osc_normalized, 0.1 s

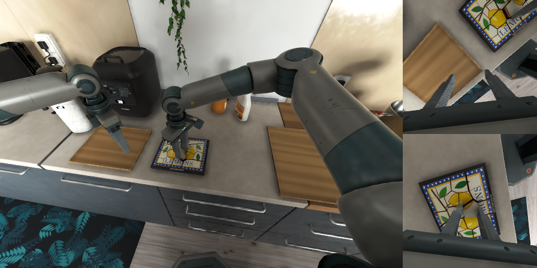R 550 33 50, 0 0 -100, -78 63 0, 40. L 561 264 122, 0 0 -100, -76 -65 0, 80. Base. Head -6 46. Camera 137 -6 586, 69 -7 -72, -10 -99 0

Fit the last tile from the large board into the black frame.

[0.001, 0.000, -0.023, 0.000, 0.000, 0.000, 0.98, 0.000, 0.000, 0.000, 0.000, 0.000, 0.000, -0.25, 0.000, 0.000, 0.000, 0.000, 0.000]
